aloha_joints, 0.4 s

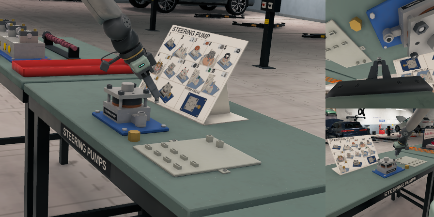R joints 19 19 11 119 -44 12 -131, 578 -101 115, 52 -16 -84, 29 96 0, 11. Torso joints 517. Base. Camera -182 -1392 460, 50 83 -25, 86 -50 7
[0.324, 0.338, 0.197, 2.084, -0.767, 0.204, -2.291, 0.10, 0.517, 0.000, 0.000, 0.000]

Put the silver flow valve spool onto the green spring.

[-0.074, 0.339, -0.168, 2.205, -0.994, 0.048, -1.982, 0.00, 0.517, 0.000, 0.000, 0.000]
